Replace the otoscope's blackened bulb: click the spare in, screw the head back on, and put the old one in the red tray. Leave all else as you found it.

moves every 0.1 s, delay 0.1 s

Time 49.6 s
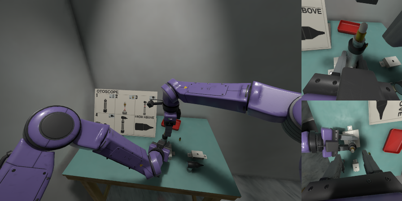C533 R522612350500600501508499600056e581541291 L521641356536545581591500460030e446554299

R552506459
R548520461
R542534465
R533549473
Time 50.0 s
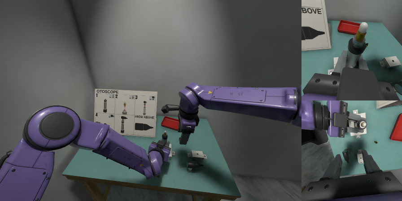C533 R538612338499600501508499600056e597539280 L521641356536545581591500460030e445554299

R526557479
R519556485
R514549488
R510537491
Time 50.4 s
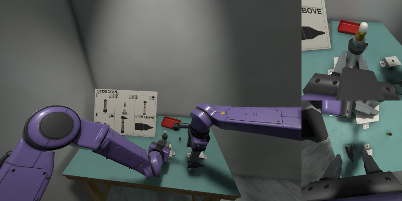C533 R548629330500600501508499600056e607545277 L521641356536546581591500460030e445554299

R506525494
R503514497
hold
hold
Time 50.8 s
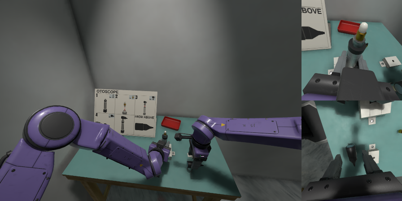C533 R551639328500600500508500600056e609548278 L521641356536546581591500460030e446554299

hold
hold
R500505500500499500490
R500511500
R500519500
